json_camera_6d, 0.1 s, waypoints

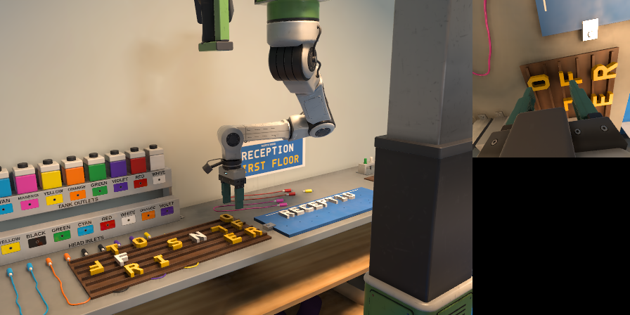R -12 153 1403, 3 97 23, 57 17 -80, 64. Base. Camera 1406, -2 -97 -23
{"arm": {"position": [-0.012, 0.153, 1.403], "rotation": [0.818, -0.155, 0.554, 0.575, 0.172, -0.800], "gripper": 0.064}, "base": [0.000, 0.000, 0.000]}

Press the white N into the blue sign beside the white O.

{"arm": {"position": [-0.071, 0.169, 1.336], "rotation": [0.820, -0.152, 0.552, 0.572, 0.169, -0.803], "gripper": 0.064}, "base": [0.000, 0.000, 0.000]}
